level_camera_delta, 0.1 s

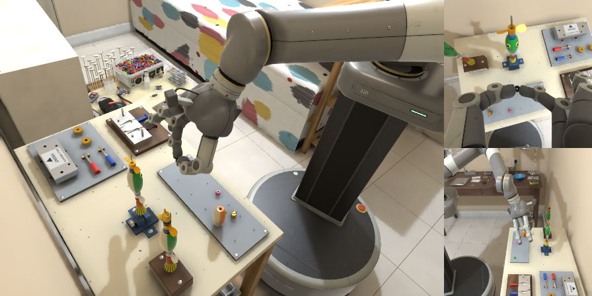R -48 469 423, -44 88 -18, -43 -3 90, 5, tips 0 -16 157, 30 107 170, 0 12 160, -30 109 168. Base. Camera 623, 6 71 70, 100 -9 0

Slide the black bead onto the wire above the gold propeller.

R477458483500499500495t500503499i500500500m500497498r500499501 B500500500
